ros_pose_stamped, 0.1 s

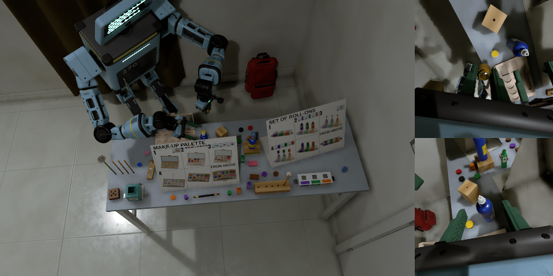R 568 0 141, 57 57 -59, 70 -71 -2, 66. L 535 117 198, 0 0 -100, 23 -97 0, 24. Base. Camera 1279 -394 1605, -39 25 -89, 66 75 -7
right_pose: {position: {x: 0.5677, y: 0.0000, z: 0.1407}, orientation: {x: -0.827, y: -0.335, z: -0.416, w: 0.178}}
right_gripper: {position: 0.0660}
left_pose: {position: {x: 0.5355, y: 0.1170, z: 0.1980}, orientation: {x: -0.993, y: -0.118, z: -0.001, w: 0.002}}
left_gripper: {position: 0.0236}
base: {forward: 0.0000, left: 0.0000, turn_left: 0.000}

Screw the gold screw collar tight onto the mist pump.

right_pose: {position: {x: 0.5670, y: -0.0061, z: 0.1217}, orientation: {x: -0.778, y: -0.352, z: -0.470, w: 0.222}}
left_pose: {position: {x: 0.5497, y: 0.0934, z: 0.1966}, orientation: {x: -0.981, y: -0.195, z: -0.003, w: 0.001}}
left_gripper: {position: 0.0000}
base: {forward: -0.0001, left: -0.0001, turn_left: 0.000}
